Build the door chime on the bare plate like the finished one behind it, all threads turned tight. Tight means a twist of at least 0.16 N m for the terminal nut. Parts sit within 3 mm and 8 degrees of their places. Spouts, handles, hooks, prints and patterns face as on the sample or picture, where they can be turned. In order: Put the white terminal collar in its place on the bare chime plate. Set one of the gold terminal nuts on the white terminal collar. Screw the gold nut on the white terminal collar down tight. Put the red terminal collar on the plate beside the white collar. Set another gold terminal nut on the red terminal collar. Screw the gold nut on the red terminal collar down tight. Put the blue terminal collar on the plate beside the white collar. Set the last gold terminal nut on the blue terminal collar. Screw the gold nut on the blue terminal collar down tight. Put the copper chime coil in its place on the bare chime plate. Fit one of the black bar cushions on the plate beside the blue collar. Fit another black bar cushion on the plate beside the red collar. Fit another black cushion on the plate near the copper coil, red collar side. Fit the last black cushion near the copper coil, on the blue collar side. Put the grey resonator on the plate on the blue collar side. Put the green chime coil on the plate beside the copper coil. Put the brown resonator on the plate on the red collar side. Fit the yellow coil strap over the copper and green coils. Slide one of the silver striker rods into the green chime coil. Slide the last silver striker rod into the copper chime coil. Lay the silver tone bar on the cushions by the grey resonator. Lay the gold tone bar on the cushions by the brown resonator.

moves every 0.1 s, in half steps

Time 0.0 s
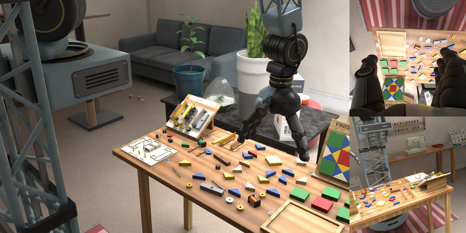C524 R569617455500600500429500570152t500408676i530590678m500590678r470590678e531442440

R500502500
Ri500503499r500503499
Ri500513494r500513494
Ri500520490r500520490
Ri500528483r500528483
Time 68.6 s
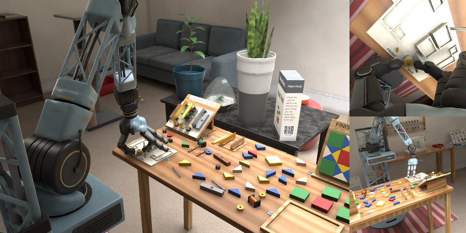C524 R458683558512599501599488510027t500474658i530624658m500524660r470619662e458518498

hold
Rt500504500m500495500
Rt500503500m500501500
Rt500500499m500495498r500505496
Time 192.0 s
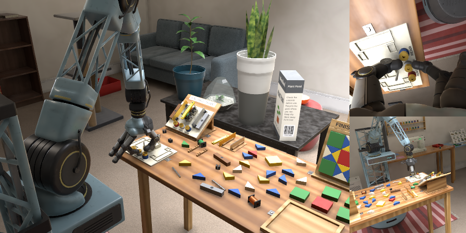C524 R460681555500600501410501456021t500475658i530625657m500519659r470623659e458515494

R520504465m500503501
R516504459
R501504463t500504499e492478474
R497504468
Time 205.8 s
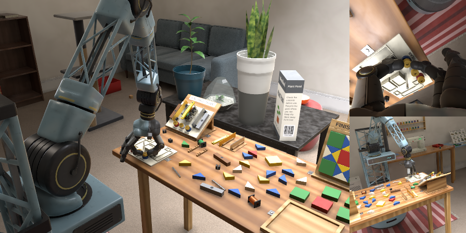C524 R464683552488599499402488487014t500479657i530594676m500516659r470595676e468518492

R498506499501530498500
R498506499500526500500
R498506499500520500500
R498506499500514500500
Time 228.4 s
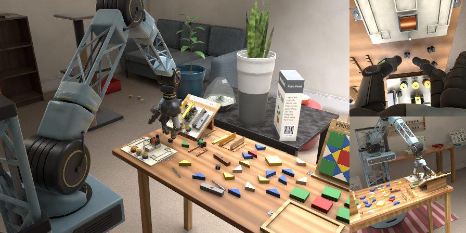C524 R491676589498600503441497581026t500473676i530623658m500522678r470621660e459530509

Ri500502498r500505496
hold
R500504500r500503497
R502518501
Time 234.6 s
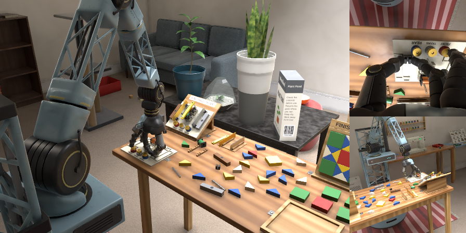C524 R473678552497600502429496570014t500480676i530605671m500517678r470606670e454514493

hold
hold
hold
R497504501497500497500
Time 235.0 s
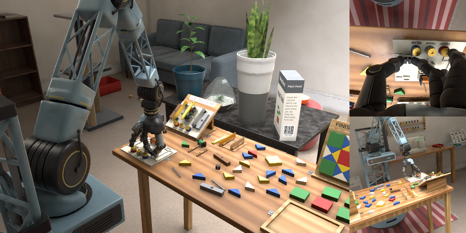C524 R473678552498600502429497570014t500480676i530605671m500517678r470606670e454513493

R497506501495500496500
R497508501495500496500
R500510500
R501512498
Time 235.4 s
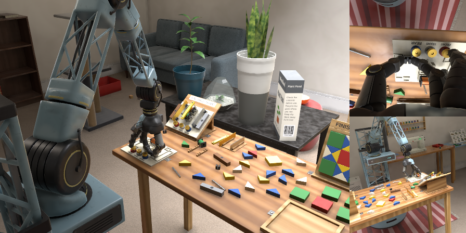C524 R473679552499600500429499570014t500480676i530607670m500517678r470606670e451514495

R500512500
hold
R498510499
hold
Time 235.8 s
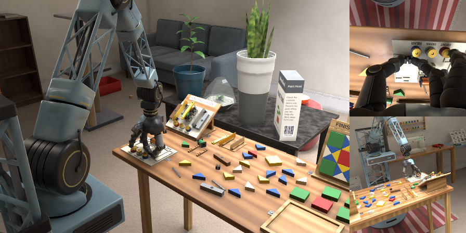C524 R473679552498600501429498570014t500480676i530607670m500517678r470606670e453514494

hold
R500508500
R500504500
R500496500
R500494500
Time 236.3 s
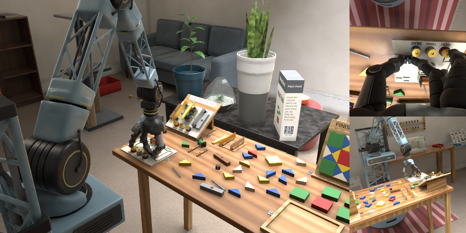C524 R473679552498600501429498570014t500480676i530606670m500517678r470606670e453514494

hold
hold
hold
hold
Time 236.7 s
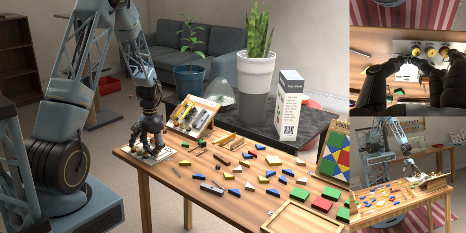C524 R473678552500600500429500570014t500480676i530606671m500517678r470606670e451514494

R501504498499498497500
R501506498
R501508498
R501512498498500499500
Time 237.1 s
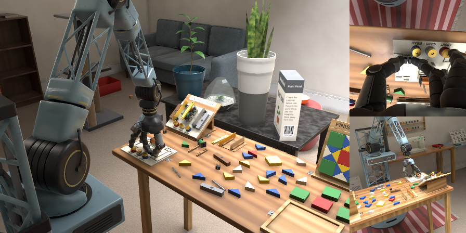C524 R473678552500600500428500570014t500480676i530607670m500517678r470606670e451514495

R501512498
R500512500
hold
hold
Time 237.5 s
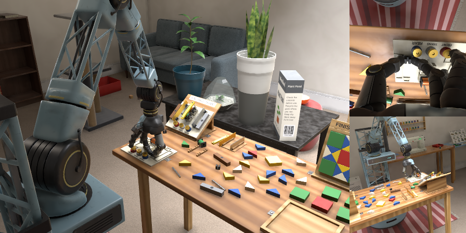C524 R473679552499600500428499570014t500480676i530608669m500517678r470606670e452514495

hold
R501504498502500501500
R502500496507500505500
R503502497
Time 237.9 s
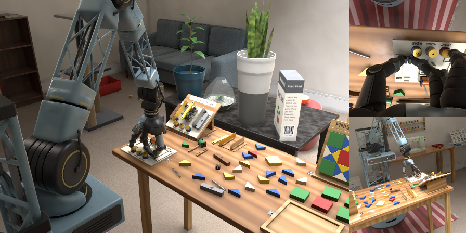C524 R473679552497600502428496570014t500480676i530606670m500517678r470606670e455514493

hold
R497508501
R500510500
hold
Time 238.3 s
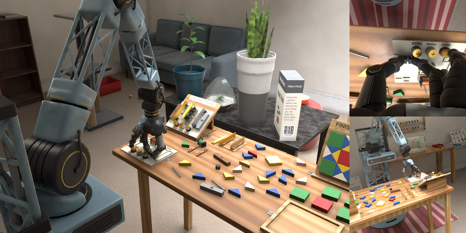C524 R473680552496600503428495570013t500481676i530606670m500517678r470606670e456514493

hold
R501506498
hold
hold
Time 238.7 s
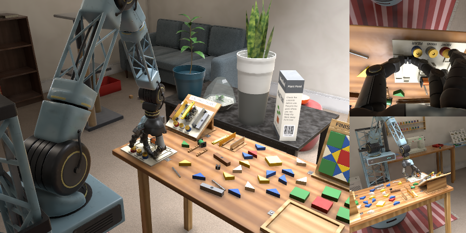C524 R473680552496600503428495569014t500481676i530607670m500517678r470606670e457514493

R500502500500502500500t500502500i500499501m500497499
Rt500501500i500499500m500499500
Rt500499500m500501500
hold
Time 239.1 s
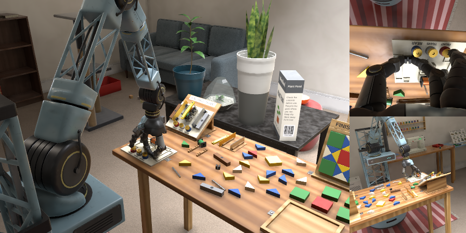C524 R473680552496600504429494570015t500480676i530606670m500519678r470606670e457514493

Rt500498500m500501500
R501500498500498500500
R498492499497488497500t500498500i500499501m500501500
R497484501496476494500t500498500i500500501
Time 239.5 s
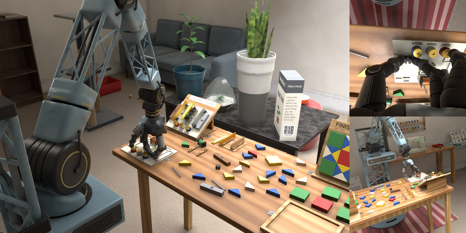C524 R473679552496600503427495568018t500478676i530606670m500520678r470606670e456514492

R495480507494472493500i500504498r500503498
R499484506496474494500i500510493r500511493
R501490503498484495500i500513491r500513492
Ri500511492r500511492
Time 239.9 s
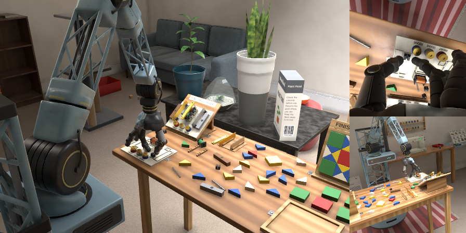C524 R473676553500600500416500555020t500477676i530613666m500520678r470612666e453513492

Ri500508494r500508493
Rt500502500i500506495m500497500r500505495
Rt500505500m500494500
Rt500505500
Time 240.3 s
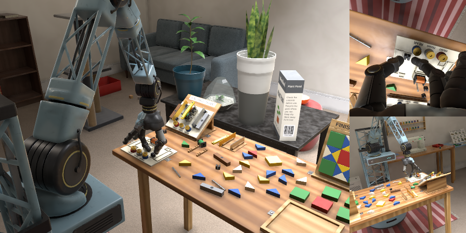C524 R473675553501600500416500554016t500479676i530624658m500518679r470619662e453512492

Rt500505500m500494500
Rt500505500m500494500
Rt500505500m500494500
Rt500505500m500494500
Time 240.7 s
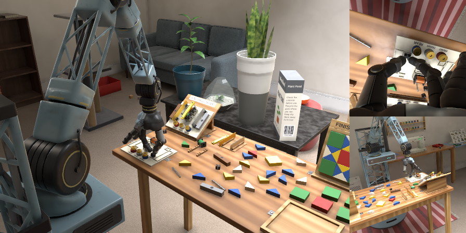C524 R473676553501600500416500554003t500484676i530625657m500511679r470619662e453512492

Rt500505500
Rt500505500m500497499
Rt500503499i500499501m500494498r500505496
R500504500t500503498i500494505m500494497r500502499
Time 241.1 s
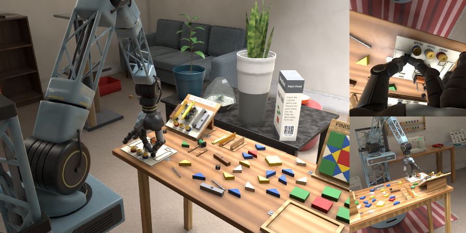C524 R473676553501600500416500554000t500488676i530625657m500508679r470620661e453512492

R500512500i500493506r500499500
R500520500t500503499i500493506r500497502
R500524500i500493505r500495504
R500526500r500493505
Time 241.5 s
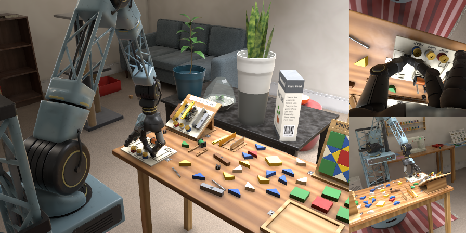C524 R473677553501600500416500554000t500487676i530616664m500506677r470618663e453513493

R500532500t500506498i500495503m500493498r500492506
R501536498i500492505r500493505
R501540498i500492505r500492505
R501544498i500492505
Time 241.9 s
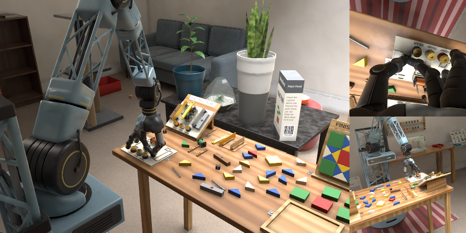C524 R473678553501600501416500554000t500488676i530609668m500506676r470610669e453514494

R501544498i500493504r500495503
Rr500495503
hold
hold
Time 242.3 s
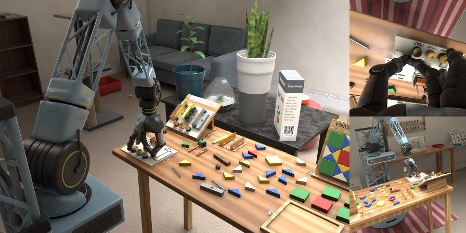C524 R473678553501600500416501554000t500488675i530601673m500506675r470602673e453514494

R501530498
R501516498
R501506498
R501498498
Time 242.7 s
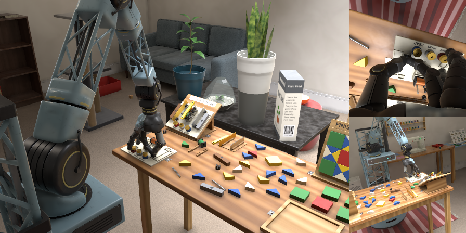C524 R473678553501600500416501554000t500487676i530601673m500506676r470601673e453514493

R501488498t500502499i500505497m500499500r500505497
R498482499t500494499i500515491m500508500r500515491
R500486500t500489500i500519487m500514500r500520486
R500496500i500518487m500513500r500517487
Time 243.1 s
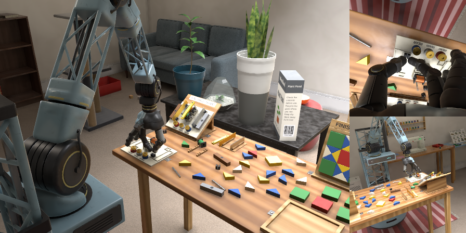C524 R473674553501600500416500554006t500483676i530614666m500513677r470616665e453512491

Rm500509501r500509492
Rr500505496
Rr500505496
R500492504t500497500m500503500
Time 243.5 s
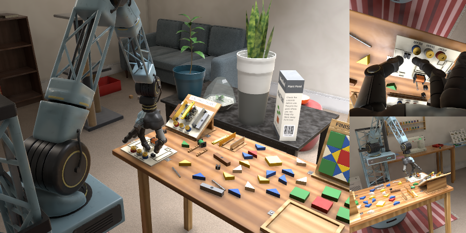C524 R473674553501600500416500554021t500477676i530625657m500521678r470622659e453512491

R501472513r500502498
R502458540e483482484
R506458577499498502500e488498501
R510466607e498516523
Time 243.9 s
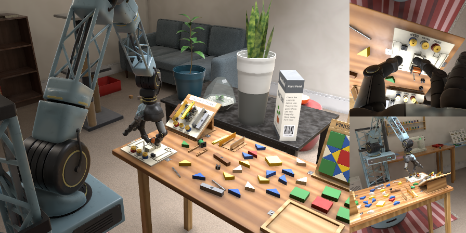C524 R473668558501600500416500554026t500475676i530625657m500524678r470623659e451511490

R512476621501498503500r500503497e505530537
R512488626503498503500
R512502627503496503500
R511522619
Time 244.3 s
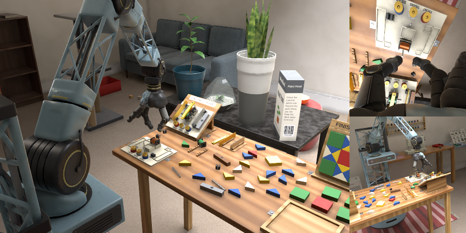C524 R476664585498600500415498552026t500474676i530625657m500524678r470623659e454520501

R508544600503498503500
R502558569
R502560536
R500544511
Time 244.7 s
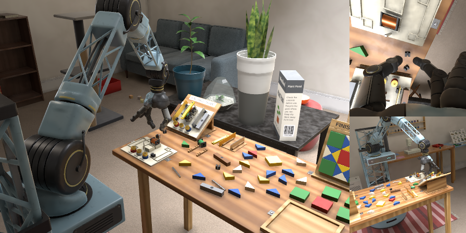C524 R476672600496600500414497551026t500474676i530625657m500524678r470622659e457533513

R500522500
hold
hold
hold
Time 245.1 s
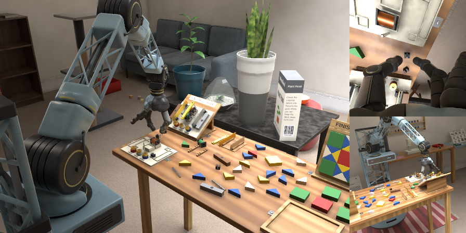C524 R476676601497600501414496551026t500474676i530625657m500524678r470622659e458534514

R500518500
R500534500501500498500
R500542500
R500534500
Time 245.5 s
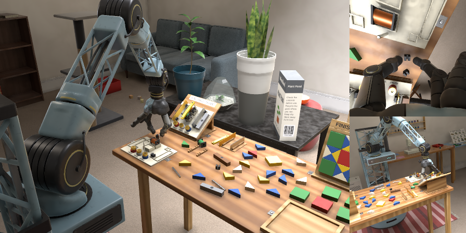C524 R476681601497600501414497551026t500474676i530625657m500524678r470622659e458537516

R501520498
hold
hold
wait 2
R500504500t500502500m500498500r500502498
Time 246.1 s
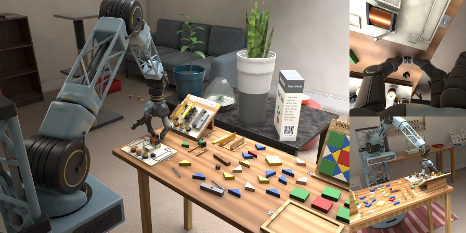C524 R476683601497600502414497551026t500474676i530625657m500524678r470622659e458538516

Rt500505500m500495500
Rm500495500
Rt500505500m500495500
Rt500505500m500495500
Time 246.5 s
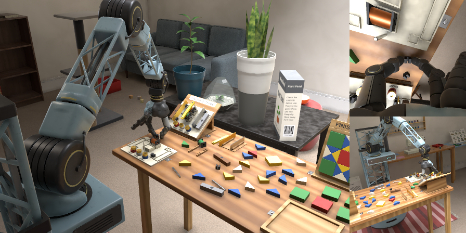C524 R476683601498600502414497551016t500479676i530625657m500518678r470621660e458538517

Rt500505500m500495500
Rt500502499m500497499
R500504500t500504498i500497503m500494497r500500499
Ri500494505r500497502
Rt500505498i500492506m500493497r500496503
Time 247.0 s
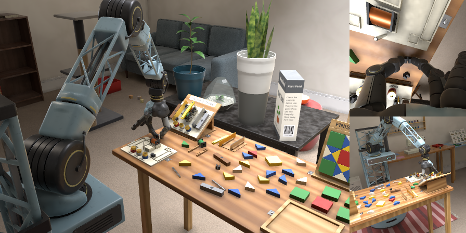C524 R476683601498600502414497551014t500480676i530622660m500517678r470617663e458538517

Ri500493505m500493498r500498502
Rt500505499i500492506
Ri500492505r500501499
Ri500492505
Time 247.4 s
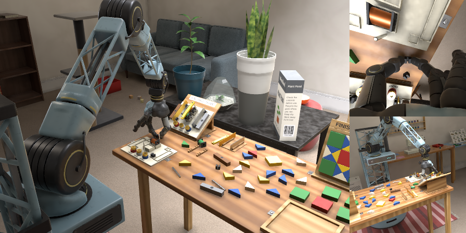C524 R476683601498600502414497551013t500480676i530612667m500517678r470614666e458538517

R500502500i500494504
R500500500r500497502
R500496500
R500490500r500496502
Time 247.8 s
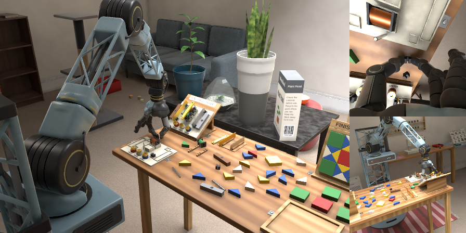C524 R476682601497600502414497551013t500481676i530606671m500517678r470612667e458538516

R494486493
R480482480i500499500r500497502
R461478463500504500500r500496502
R442472448500508500500
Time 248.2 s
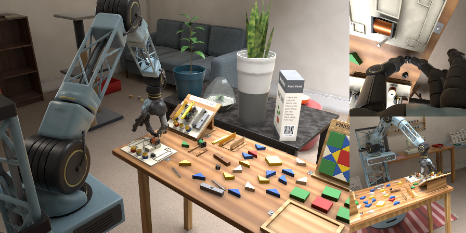C524 R474679598497600502414497551013t500481676i530605671m500517678r470609669e456533513

R428472435500514500500
R417478431500522500500
R418492429499526502500
R422506433499526502500e463454460
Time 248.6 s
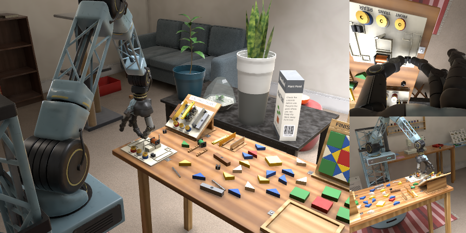C524 R457674584498600503423496563013t500481676i530605671m500517678r470605671e446521505

R447516442499520502500e481468470
R478520455e494480480
R501520474e501490487
R505512489e504492491
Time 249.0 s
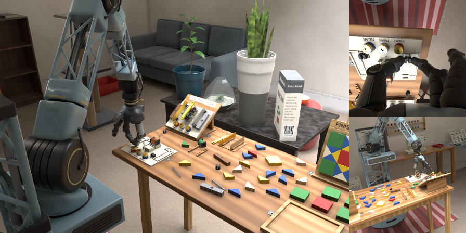C524 R451677575498600503429496570013t500481676i530605671m500517678r470605671e444518502

Re502492490
R500502500498500499500
hold
R500502500
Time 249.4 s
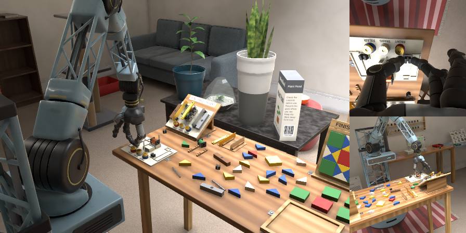C524 R451677574498600503429497570013t500481676i530605671m500517678r470605671e444519503

hold
hold
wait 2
R500500500
hold
